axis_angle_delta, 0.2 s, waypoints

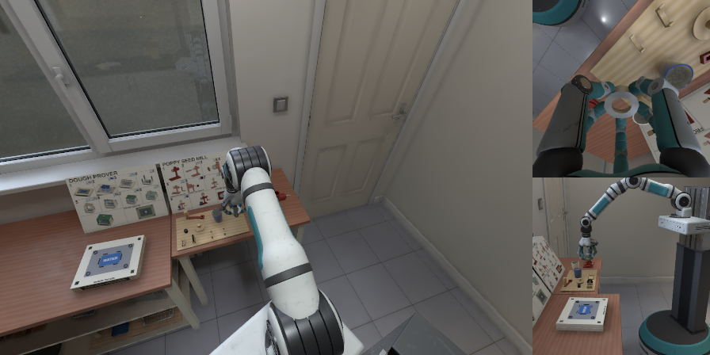R 670 -204 859, 0 0 -100, 88 -47 0, 45, tips 0 -30 146, 29 -8 146, 18 25 146, -19 25 146, -28 -9 145. Base. Camera 9 133 1731, 58 -47 -67, -63 -78 0

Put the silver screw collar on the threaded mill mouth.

position: 0.1 0.0 1.6; rotation: 0.25 0.97 0.00 0.2; gripper: 3.0; thumb: 0.0 2.8 -1.6; index: -3.9 1.0 -2.7; middle: -2.3 -3.2 -2.6; ring: 2.5 -3.0 -2.5; little: 3.5 1.2 -2.4
base: 0.0 0.0 0.0
